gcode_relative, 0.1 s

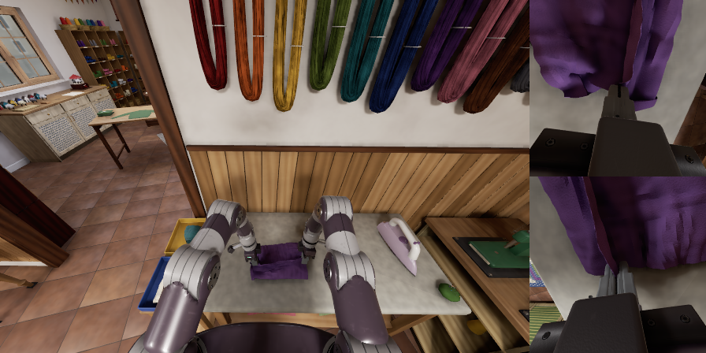R 465 -190 909, -18 7 -98, 98 0 -18, 6. L 454 54 910, -16 -17 -97, -99 0 16, 2. Base. Camera 43 12 1786, 78 0 -63, 0 -100 1

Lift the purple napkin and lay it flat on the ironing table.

T1 G91 G1 X1.3 Y0.0 Z-1.9 A0.0 B0.0 C0.0 S3.3
T2 G91 G1 X0.7 Y0.1 Z-2.0 A0.0 B0.0 C0.0 S2.6
